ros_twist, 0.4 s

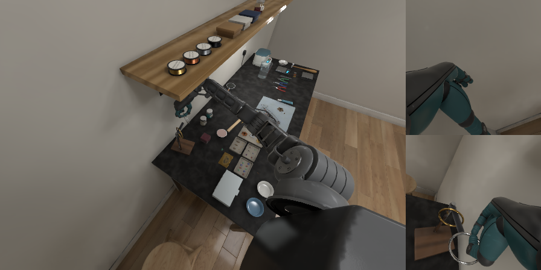R 527 -470 215, 4 5 -100, 55 83 7, 0, tips 18 37 107, 19 52 108, 7 45 63, -10 43 56. L 554 319 265, 1 0 -100, -100 0 -1, 96, tips 15 12 123, 21 -106 124, 4 -106 125, -13 -107 122. Base. Head -63 55. Camera 193 -64 773, 26 -51 -82, -89 -46 0

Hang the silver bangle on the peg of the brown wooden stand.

right_twist: {linear: {x: 0.001, y: 0.011, z: 0.002}, angular: {x: 0.01, y: 0.00, z: -0.01}}
right_gripper: {position: 0.000}
right_thumb: {thumb_x: 0.000, thumb_y: 0.000, thumb_z: 0.000}
right_index: {index_x: 0.000, index_y: 0.000, index_z: 0.000}
right_middle: {middle_x: 0.000, middle_y: 0.000, middle_z: 0.000}
right_ring: {ring_x: 0.000, ring_y: 0.000, ring_z: 0.000}
left_twist: {linear: {x: 0.000, y: 0.000, z: 0.000}, angular: {x: 0.00, y: 0.00, z: 0.00}}
left_gripper: {position: 0.096}
left_thumb: {thumb_x: 0.000, thumb_y: 0.000, thumb_z: 0.000}
left_index: {index_x: 0.000, index_y: 0.000, index_z: 0.000}
left_middle: {middle_x: 0.000, middle_y: 0.000, middle_z: 0.000}
left_ring: {ring_x: 0.000, ring_y: 0.000, ring_z: 0.000}
cmd_vel: {linear: {x: 0.000, y: 0.000}, angular: {z: 0.000}}
head: {pan: 0.00, tilt: 0.00}
